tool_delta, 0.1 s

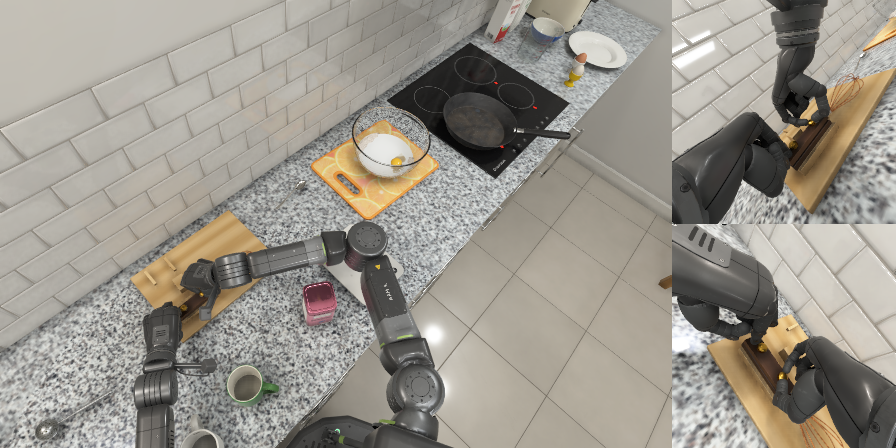R -249 998 374, 0 100 0, -95 0 33, 3, tips 18 34 106, 19 60 108, 6 45 63, -10 43 56, -22 42 51. L -299 990 311, -10 86 50, 18 51 -84, 0, tips 21 -44 80, 17 -50 125, 6 -44 75, -10 -40 66, -22 -38 60. Base. Camera 1046, 8 85 52, 100 -10 0

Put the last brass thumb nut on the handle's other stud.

R500500501500500510497t502511495i502490494m500499501r500499500l500500500 L500506512498500500500t500500500i500501500m500500500r500500501l500500500 B500500500
